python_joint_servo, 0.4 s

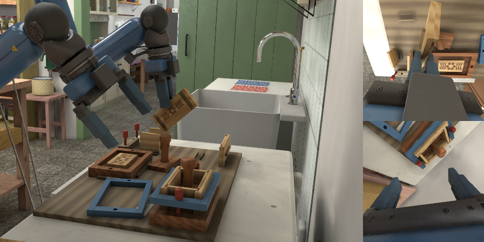R joints 14 4 118 20 -88 20, 553 -256 208, 59 21 -78, 33 82 46, 94. L joints -15 15 106 -7 -113 0, 525 120 179, 16 7 -98, -21 -97 -10, 12. Torso joints 793. Base. Camera 825 -974 397, -22 95 -23, 97 24 4
right.servo_j([0.248, 0.072, 2.052, 0.351, -1.542, 0.349])
right.gripper.move(0.094)
left.servo_j([-0.263, 0.270, 1.844, -0.115, -1.973, -0.005])
left.gripper.move(0.012)
torso.move(0.793)
base.move(0.000, 0.000, 0.000)

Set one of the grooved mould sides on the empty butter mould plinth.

left.servo_j([-0.244, 0.183, 1.961, 0.082, -1.954, 0.548])
left.gripper.move(0.000)
